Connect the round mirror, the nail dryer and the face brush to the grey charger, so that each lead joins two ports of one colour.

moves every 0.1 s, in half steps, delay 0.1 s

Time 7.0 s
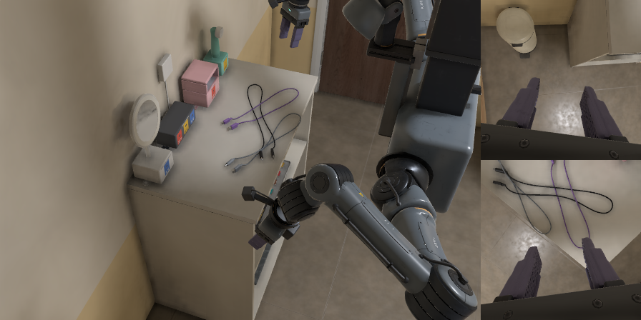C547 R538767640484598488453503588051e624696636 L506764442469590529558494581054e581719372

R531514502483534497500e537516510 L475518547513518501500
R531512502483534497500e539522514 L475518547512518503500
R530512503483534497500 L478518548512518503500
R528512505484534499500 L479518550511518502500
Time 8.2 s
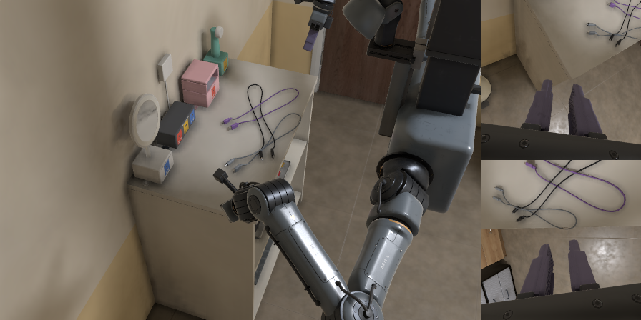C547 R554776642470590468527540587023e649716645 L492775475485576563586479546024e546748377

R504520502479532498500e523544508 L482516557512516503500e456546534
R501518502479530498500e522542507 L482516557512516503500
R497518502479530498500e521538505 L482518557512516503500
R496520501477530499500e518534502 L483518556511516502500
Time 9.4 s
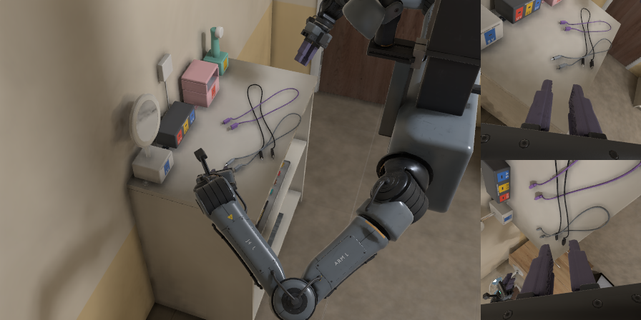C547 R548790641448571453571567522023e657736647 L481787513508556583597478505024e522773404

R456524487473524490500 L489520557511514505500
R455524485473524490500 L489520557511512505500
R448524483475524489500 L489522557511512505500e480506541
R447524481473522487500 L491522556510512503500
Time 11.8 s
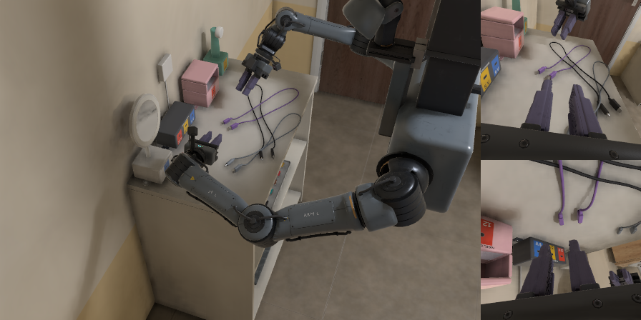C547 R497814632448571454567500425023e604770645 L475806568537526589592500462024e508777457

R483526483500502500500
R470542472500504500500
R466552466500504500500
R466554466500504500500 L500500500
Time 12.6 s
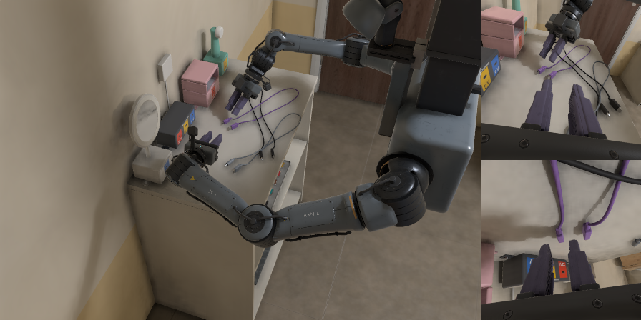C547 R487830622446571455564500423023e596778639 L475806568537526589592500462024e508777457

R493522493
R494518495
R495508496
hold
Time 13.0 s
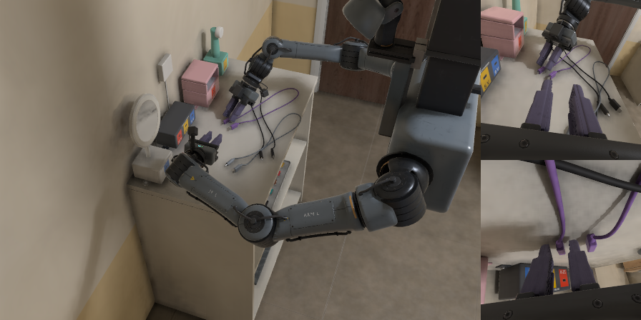C547 R485835620446572455564500423023e594780637 L475806568537526589592500462024e508777457

hold
R501500502500502500477
hold
hold
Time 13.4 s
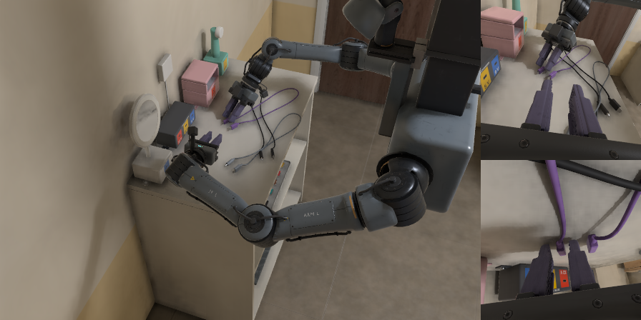C547 R484835620446572456563500423023e594780637 L475806568537526589592500462024e508777457

hold
hold
hold
hold
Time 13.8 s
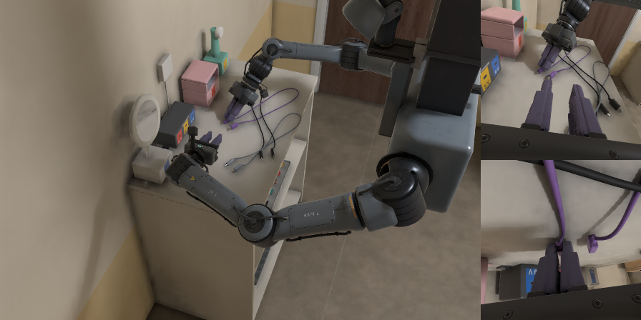C547 R484835620446572456563500423008e594780637 L475806568537526589592500462024e508777457

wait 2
R503468498498496501500 L501512512
R506442491495490503500 L503522525
R501448474492482506500 L505530538
R496470454489472508500 L505536541
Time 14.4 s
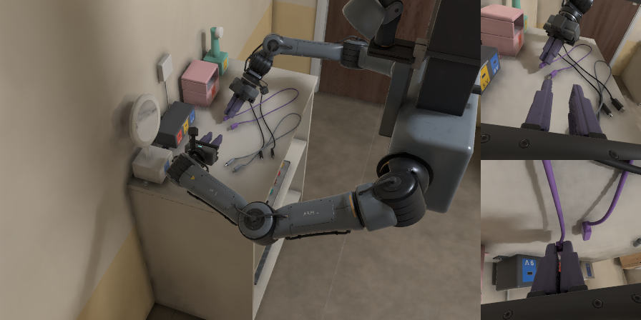C547 R485829619446570453566500425008e594778638 L476808571537526589592500462024e508777460

R494482440485468510500 L505538541
R494484440485468510500 L505536541
R494482443485466510500 L508528539
R495484445485468510500e452470480 L510518535
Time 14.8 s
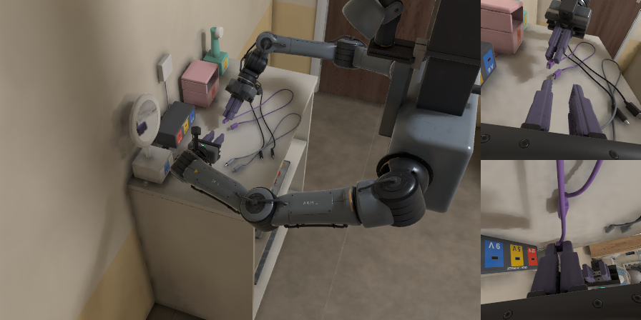C547 R484823608454561435581498441008e587776635 L477816580537526589592500462024e510777471

R496486449487472509500e458464483 L508512529
R498490462490478507500e463470482 L509510523
R498494480495488503500 L506506515
R500498493
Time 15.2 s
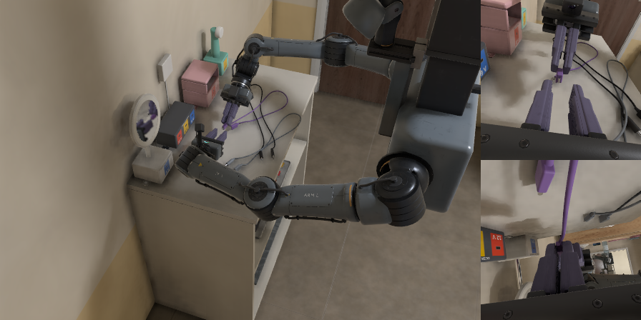C547 R483820597466551421592500460008e578770631 L479819587537526589592500462024e512776478

hold
hold
hold
L507504517
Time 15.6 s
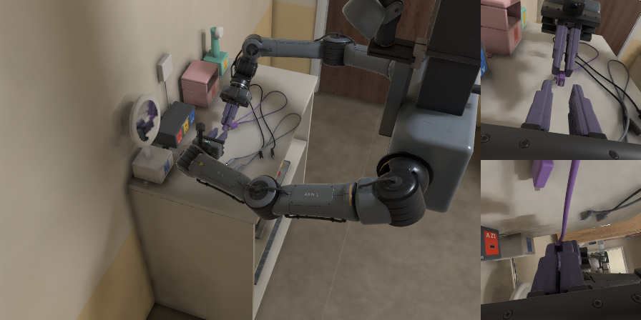C547 R483820596467551420592500461008e577769630 L479820587537526589592500462024e512776479

L514508530
L515508531e507500524
L507506520e505500514
L501502509e501498504
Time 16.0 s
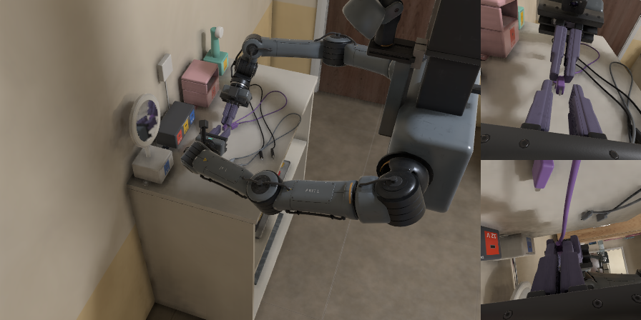C547 R483820596467551421592500461008e577769630 L482821593537526589592500462024e513776483

Le500498500
L500500500
L500502500500500500476
hold
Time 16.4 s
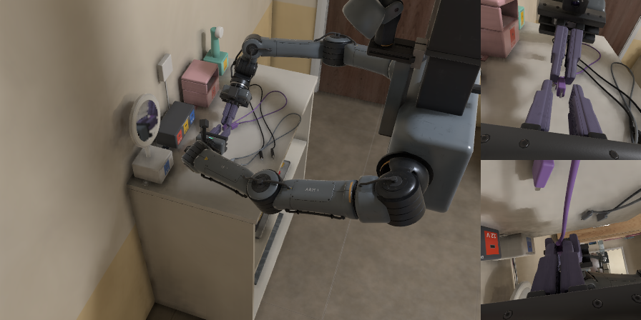C547 R483820596467551421592500461008e577769630 L482822593537526589592500462024e513776484

hold
hold
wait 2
R500500500500500500517
hold
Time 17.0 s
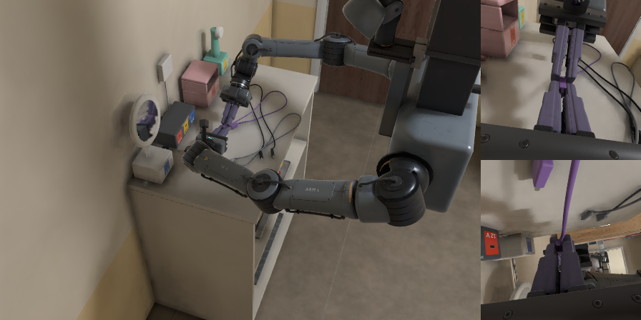C547 R483820596467551420592500461008e577769630 L482822593537526589592500462008e514776484

hold
hold
hold
hold
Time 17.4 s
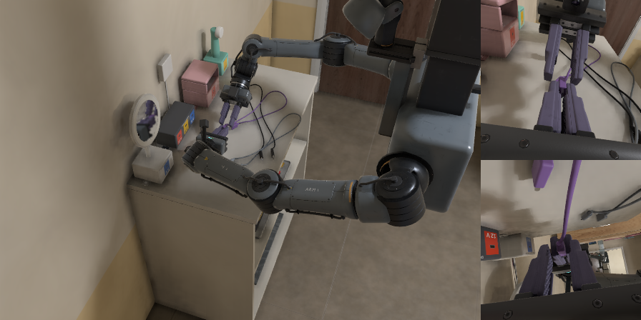C547 R483820596467551420592500461025e577769630 L482822593537526589592500462008e514776484

L500498500497498492500
R497504500498500501500 L500500500484490460500
R496510501497500502500 L500500500470478428500
R497512502494500502500 L500500500463474414500
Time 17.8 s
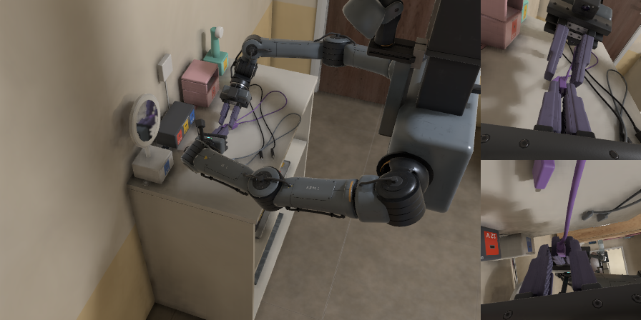C547 R483821596467550420592500461025e577769630 L482822593537526589592477468008e514775486

R497514500 L500500500462474409500
R494512499497500502500 L498498501462474409500e517478544
R496510501495500503500 L500500500462474409500e509488526
R498508501 L500500500462472409500
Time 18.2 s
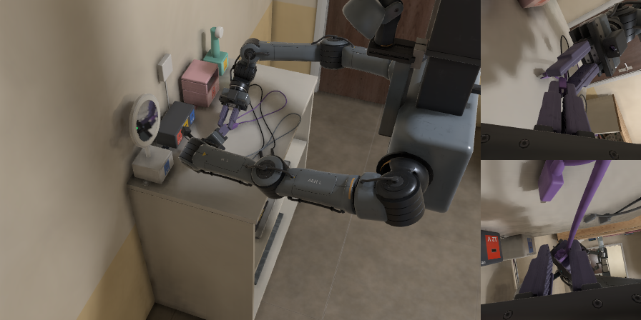C547 R482823596466546418592500461025e575770628 L482821593537526589557418500008e517772493

L500500500464474415500e500500500
L500500500479484446500
hold
L500500500499500498500
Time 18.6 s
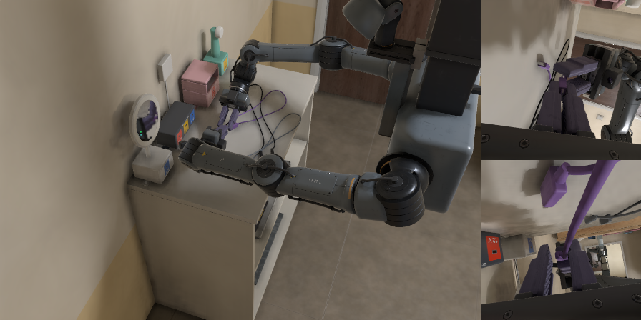C547 R482824596466545418592500461025e574770627 L482822593537526589510403524008e517772494

hold
L500498500500500500500
hold
hold
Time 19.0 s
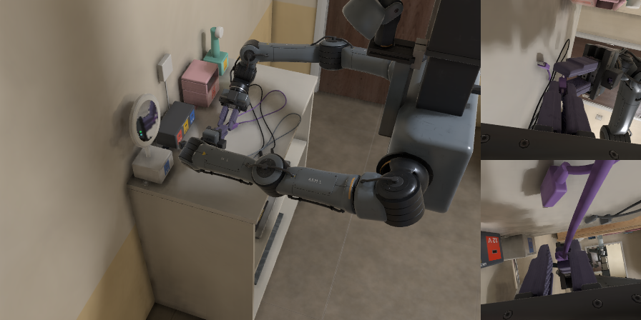C547 R482824596466545418592500461025e574770627 L482821593537526589510403524008e517772494

R500500500500500500475
hold
hold
hold
hold
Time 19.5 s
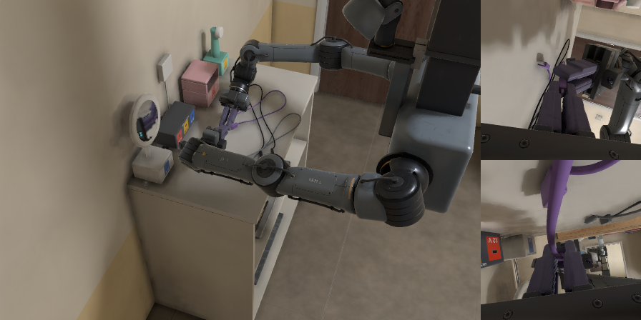C547 R482824596465545418592500461013e574770627 L482821593537526589510403524008e517772494

hold
L500500500500500500514
hold
hold
hold
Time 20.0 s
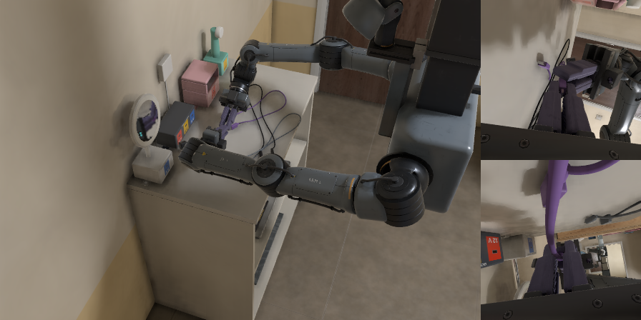C547 R482824596465545418592500461013e574770627 L482821593537526589510403524015e517772494

hold
hold
L498500497
L488492469501500502500
R499500496500502500500 L479484439502502506500e476506449
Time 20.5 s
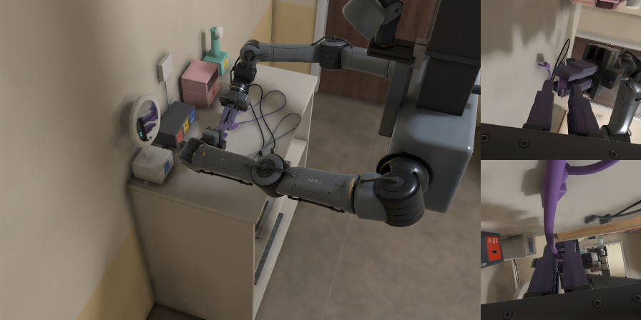C547 R482824596466545418592500461013e574770627 L481821592537526589510403524022e517772494

R490498483500512497500 L478484425507506517500e470532410
R482498471501524494500 L487486426513510528500e477550391
R477494467503532493500 L494490430513510532500e486546402
R473490465504538495500 L497488438513510532500
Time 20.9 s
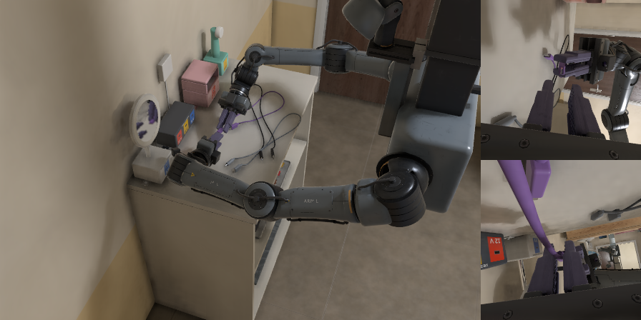C547 R479824592457547423587498451013e580776630 L477818577537526589526405517022e512778477

R470490465504540495500 L494488443514510534500
R472492464501540494500 L495492442514510534500
R472492461501538494500 L495492442515510531500
R472492461504538495500 L495492442515510531500
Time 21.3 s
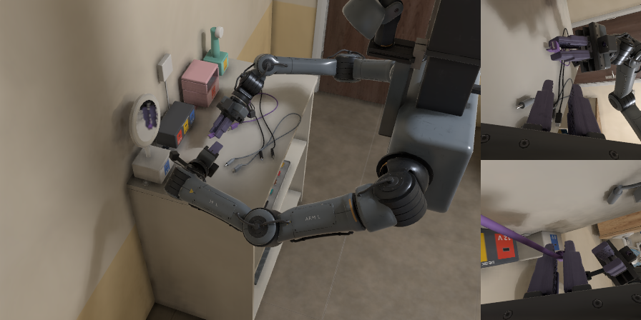C547 R473822584439551439569495427013e589787630 L476816564537526589551414505022e511783460

R472490464504538495500 L493490441514510534500
R473492463503538493500 L494490440514512534500
R475494461503538493500 L495492442514512534500
R476494463503538493500 L494492443514510534500
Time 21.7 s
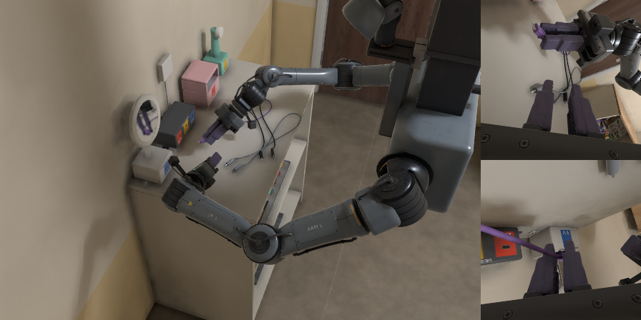C547 R467820576427556460545494411013e588793626 L475814551537526589571430491022e510784448

R476492463503538493500 L495492442513510532500
R476492463504538495500 L495492442513510532500
R476492463505538494500 L493490441514510534500
R477494465504538492500 L494492440513510532500
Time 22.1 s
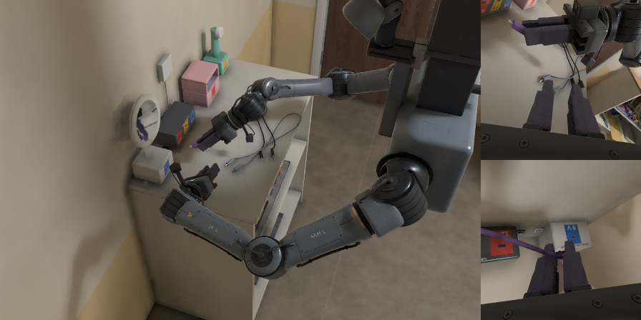C547 R461818567422560483517495402013e582796617 L473812538537526589585452479022e511782436

R477492465503538493500 L495490442513510532500
R479492463503538493500 L494490443514510534500
R480492462504538492500 L494492443514510534500
R479492463505538494500 L497492444513510532500e506486467
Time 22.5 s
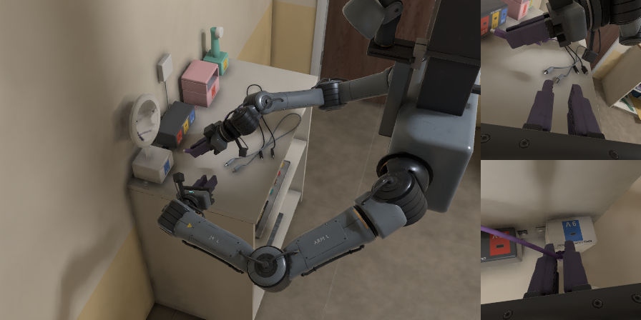C547 R456817560424565507488497401013e572796605 L472810525537526589592478468022e512778426

R482494468504534495500 L496492449513508528500
R487494475502526496500 L497494461511508522500
R493496487500514497500 L499496478505504514500
R498498497
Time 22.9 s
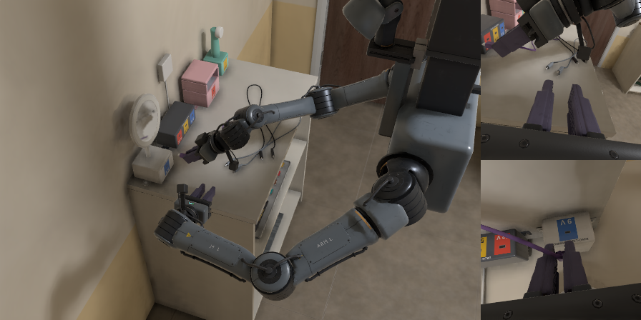C547 R453815553430567525466500406013e562793591 L471809515537526589592499462022e514775419

hold
hold
hold
R489526498
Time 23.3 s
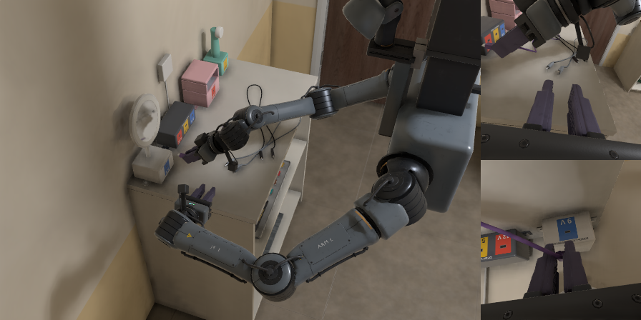C547 R453815553430567526465500406013e562792590 L471809515536526589593500462022e514775418

R478552496
R473560497
R472554498
R476538500
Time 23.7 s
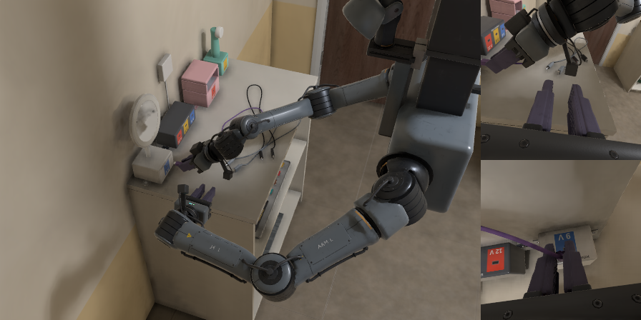C547 R448826553431567526465500406013e560791589 L471809515536526589593500462022e514775418

R480520502
R482508506
R483502504
R490500503
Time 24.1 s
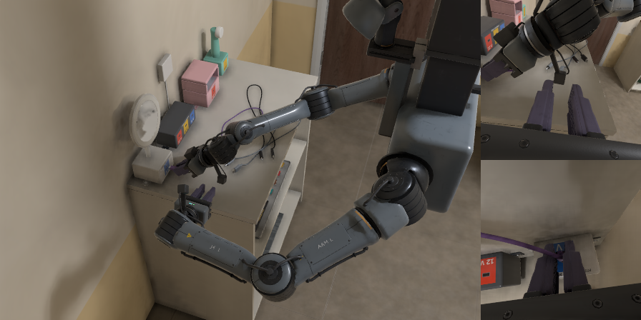C547 R443830554430567526465500406013e558789586 L471809515536526589593500462022e514775418

hold
hold
hold
hold
R497500500502502499500
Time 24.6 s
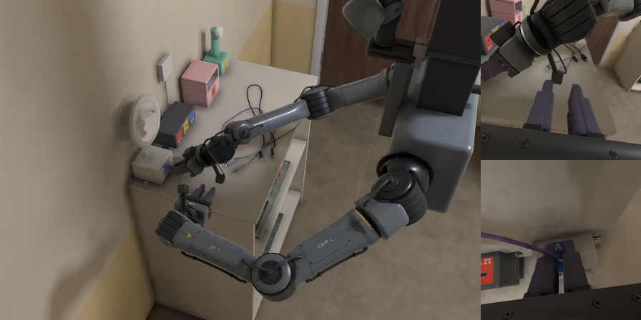C547 R443830554430567525465500406013e558788586 L471809515536526589593500462022e514775418

R496498501
R496498501
R495498503
R492498503
